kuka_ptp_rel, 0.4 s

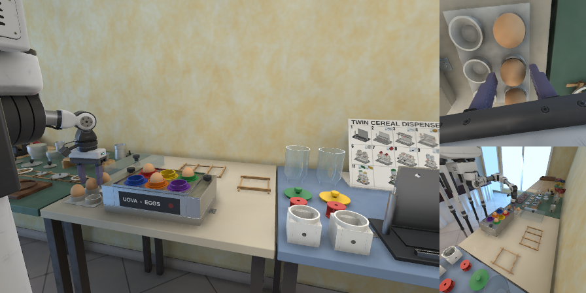R joints -87 92 100 119 94 80 140, 610 201 47, 0 0 -100, -13 99 0, 54. Torso joints 649. Base. Camera -29 -446 370, 94 23 -23, 24 -97 1

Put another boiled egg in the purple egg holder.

GRIP(47.7)
